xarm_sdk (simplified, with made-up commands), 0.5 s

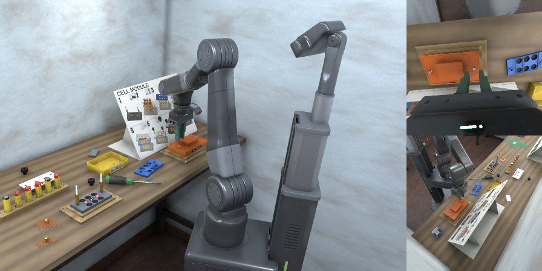R 313 -372 910, 0 0 -100, 41 91 0, 21. Base. Camera 15 1059 1587, 12 -90 -41, -98 -17 8
arm.set_servo_cartesian([312.6, -371.8, 910.4, -180.0, 0.2, 155.7])
arm.set_gripper_position(165)
base.move(0.0, 0.0, 0.0)

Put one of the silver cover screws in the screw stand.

arm.set_servo_cartesian([312.1, -372.0, 876.2, -180.0, 0.2, 155.7])
base.move(-0.1, 0.0, 0.0)
